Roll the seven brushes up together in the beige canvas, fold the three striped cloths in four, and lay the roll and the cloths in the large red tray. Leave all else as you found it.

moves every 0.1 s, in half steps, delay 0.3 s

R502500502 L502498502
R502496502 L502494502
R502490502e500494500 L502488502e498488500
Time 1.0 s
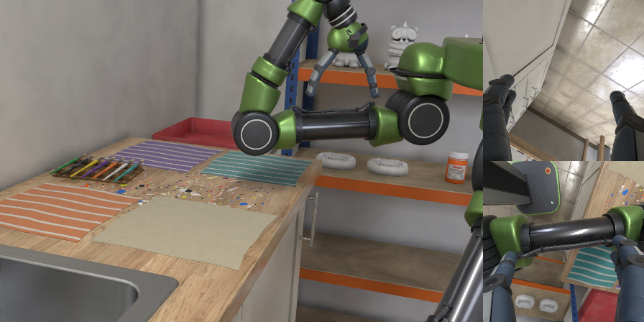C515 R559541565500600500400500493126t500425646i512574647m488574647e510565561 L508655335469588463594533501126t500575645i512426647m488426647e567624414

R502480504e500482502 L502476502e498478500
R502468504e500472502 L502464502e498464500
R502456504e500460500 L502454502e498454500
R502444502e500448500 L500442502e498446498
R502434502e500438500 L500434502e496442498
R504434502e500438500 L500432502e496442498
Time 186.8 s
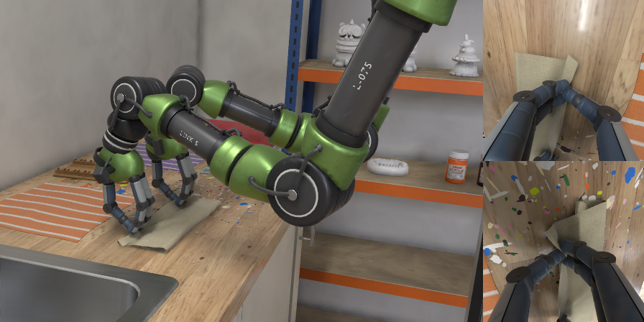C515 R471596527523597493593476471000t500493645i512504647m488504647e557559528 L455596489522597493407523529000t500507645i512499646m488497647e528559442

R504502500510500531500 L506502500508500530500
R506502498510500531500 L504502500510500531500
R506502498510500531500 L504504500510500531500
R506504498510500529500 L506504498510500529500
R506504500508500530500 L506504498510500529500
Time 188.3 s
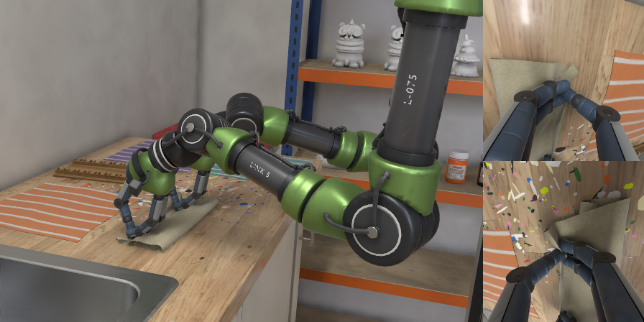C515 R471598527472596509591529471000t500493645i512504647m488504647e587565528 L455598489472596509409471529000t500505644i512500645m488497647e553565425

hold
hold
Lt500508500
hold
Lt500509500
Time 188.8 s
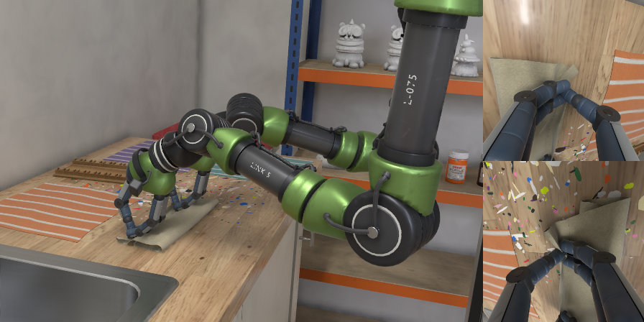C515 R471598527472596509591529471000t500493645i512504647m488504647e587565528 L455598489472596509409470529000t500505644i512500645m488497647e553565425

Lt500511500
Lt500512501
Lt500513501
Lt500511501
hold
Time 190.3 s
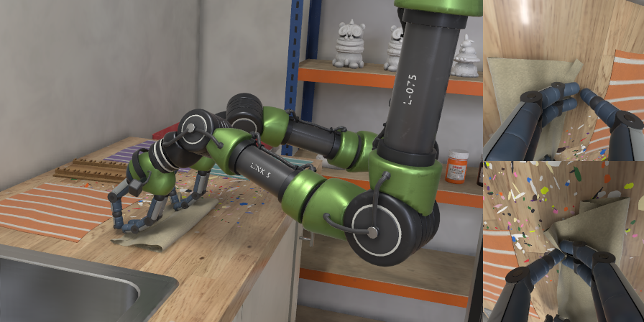C515 R471598527472596509591529471000t500491645i512502646m488502647e587565528 L455599489472596509409470529003t500532646i512512639m488512639e553565425

Rt500488501
Rt500489500
hold
hold
hold
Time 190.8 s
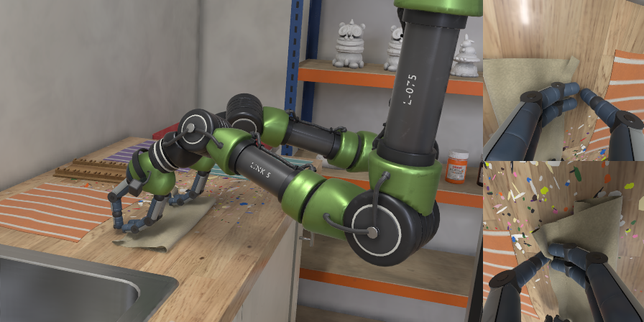C515 R471599527472596509591529471000t500473646i512489639m488489640e588565528 L455599489472596509409470529003t500532646i512512639m488512639e553565425

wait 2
R500500500 L500500500
R496500500 L496500500
R492498503 L492500501
R490498503 L490498503
R490498503 L488498503
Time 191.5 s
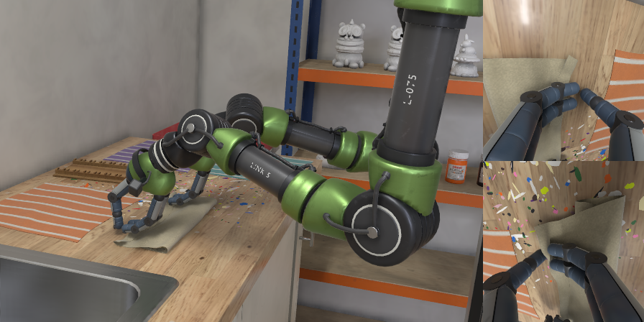C515 R471599527472596509591529471003t500468645i512489639m488488639e588565528 L455599489472596509409470529003t500532646i512512639m488512639e553565425

R490500503 L488498505
R488498505 L488498505
R488498505 L488498503
R490498505 L490498503
R492498503 L492498503
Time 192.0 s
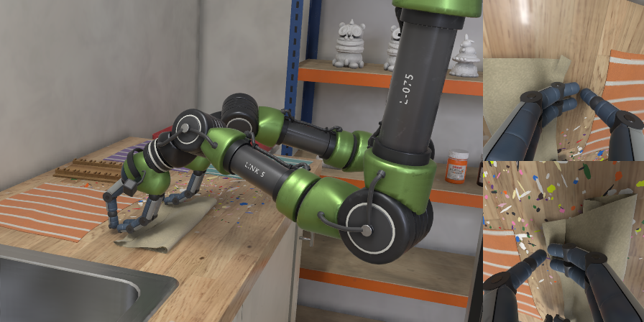C515 R469599528472596509591529471003t500468645i512489639m488488639e585565528 L452599489472596509409471529003t500532646i512512639m488512639e551565427

hold
L498498500
hold
R502500500
hold
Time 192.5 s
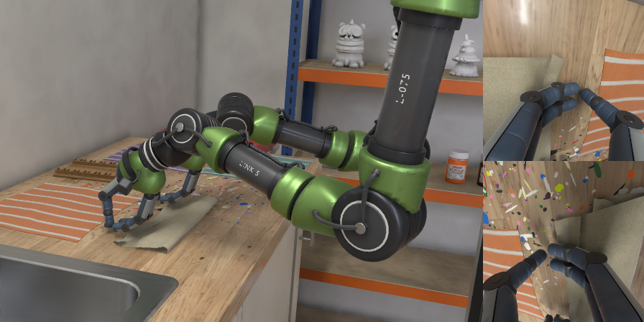C515 R467599529472596509591529471003t500468645i512489639m488488639e583565528 L450599490472596508409471529003t500532646i512512639m488512639e549565428

hold
R500494500t500508500i500534507m500535507 L502494500t500492500i500472507m500465508
R500488500 L504488500
R500484500i500530506 L504484500i500476505
R500482500 L506484498i500482502m500486501
R500484500 L506484500m500495500
R498484498 L506486502
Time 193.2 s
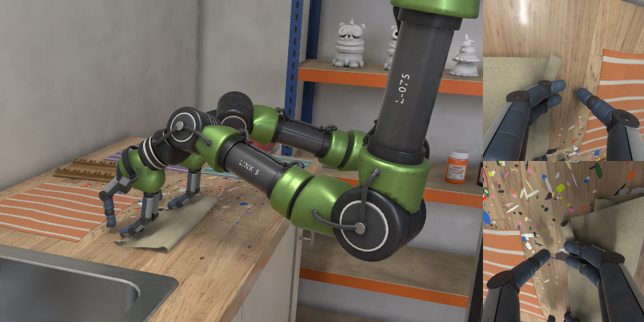C515 R466598529472596509591529471019t500473645i512509645m488509645e583565527 L450598490472596509409470529017t500527646i512495645m488491645e549565428

R498488496 L506488506i500497500
R498492494 L507492510
R498494494 L509494513
R498496494 L509496513
R498498494 L507498512
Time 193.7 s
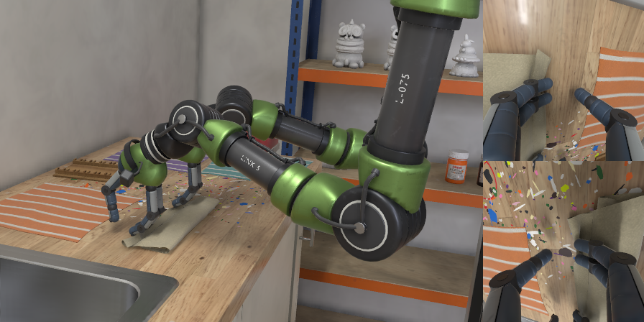C515 R466595528472596509591529471030t500476645i512523647m488523646e582565527 L451595491472596509409470529030t500524646i512477647m488477647e549565428

R498502494 L507502510
R500508496 L504508506
R500510498 L504510504
R502512500 L502510500
R502510500 L502510500
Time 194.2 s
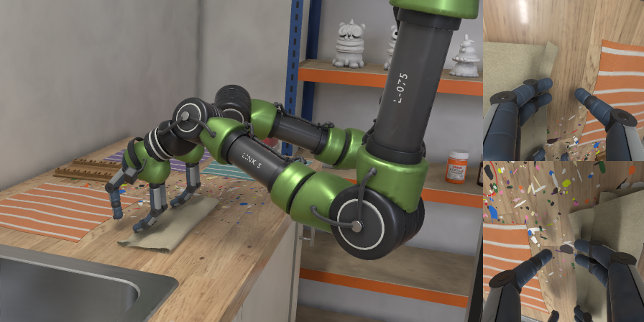C515 R465595527472596509591529471030t500476645i512523647m488523646e581565527 L452595493472596508409470529030t500524646i512477646m488477647e549565429

hold
R502504500 L502506500
hold
hold
hold
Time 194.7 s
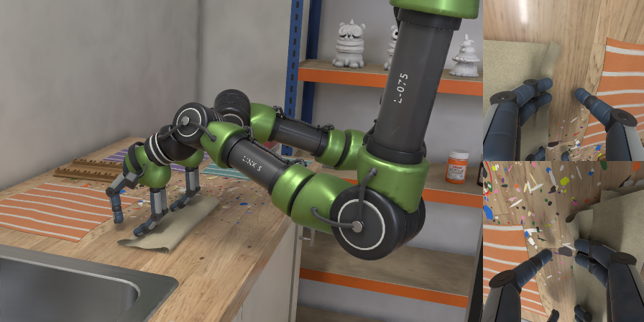C515 R465597527472596509591529471030t500476645i512523647m488523646e581565527 L452597493472596509409471529030t500524646i512477646m488477647e549565429

hold
R500500500 L498500500
R496500500 L496500500
R494500502 L492500503
R490500503 L490500503
R490500505i500501500 L490500503i500499501
R488500505 L490500503
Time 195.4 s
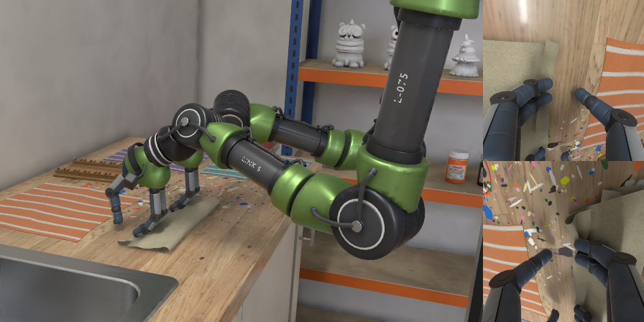C515 R465597527472596509591529471030t500476645i512523647m488523646e581565527 L452597494472596508409471529029t500524646i512477646m488477646e549564429

R488500505 L490500503m500499501
R488498503 L488500503
R488500503 L488500503
R490500503 L488500505m500499500
R490500503 L490500505
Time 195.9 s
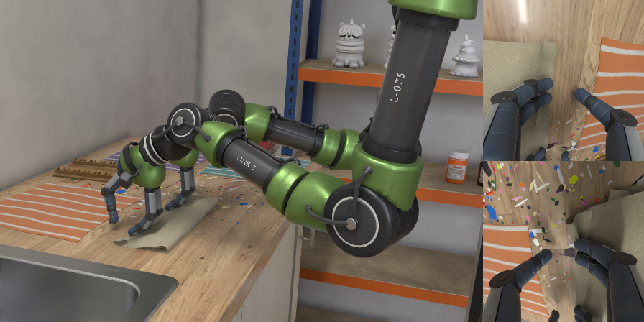C515 R462597528472596509591529471030t500476645i512523646m488523646e579564527 L450597494472596508409471529030t500524646i512477647m488477647e547564430

R492500503i500501501 L492500503
Lm500499500
hold
hold
R502494500t500496500i500507500m500505500 L502494500t500504500i500495500m500495500
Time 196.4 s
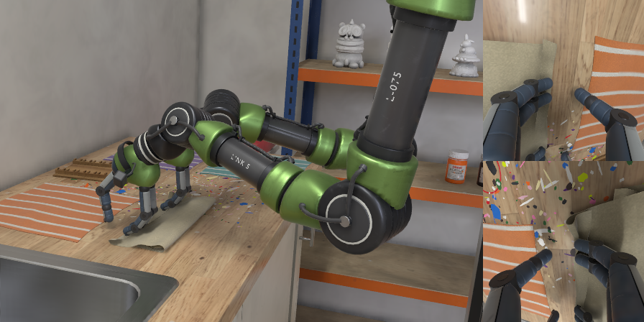C515 R460597529472596509591529471030t500476645i512523646m488523646e576564527 L447597495472596508409471529030t500524646i512477647m488477647e545564432

R502488500500500498500t500487500i500517500m500513500 L502488500500500498500t500512500i500485500m500485500
R504478498500500496500t500482500i500525499m500518500 L504478500500500496500t500518500i500476499m500478500
R508470495498500494500i500524499 L508470499498500494500i500484500m500485500
R514468493497500490500i500511499 L516468499497500490500i500493500m500493500
R521472491495500488500i500499500 L524472498497500488500
